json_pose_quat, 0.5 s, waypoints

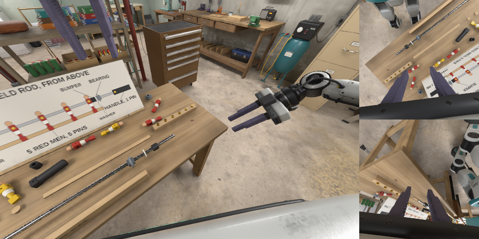R 424 -285 957, 10 70 -71, -99 14 0, 46. L 472 127 1238, 0 0 -100, 0 100 0, 60. Base. Head -9 49. Camera 147 -12 1343, 65 -10 -75, -16 -99 0
{"right": {"position": [0.424, -0.285, 0.957], "rotation": [0.291, -0.604, 0.698, 0.251], "gripper": 0.046}, "left": {"position": [0.472, 0.127, 1.238], "rotation": [0.001, 0.000, 1.000, 0.000], "gripper": 0.060}, "base": [0.000, 0.000, 0.000], "head": [-0.159, 0.850]}

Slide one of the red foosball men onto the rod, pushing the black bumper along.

{"right": {"position": [0.424, -0.285, 0.958]}, "left": {"position": [0.462, 0.215, 1.204], "rotation": [0.014, -0.199, 0.980, 0.006], "gripper": 0.042}}
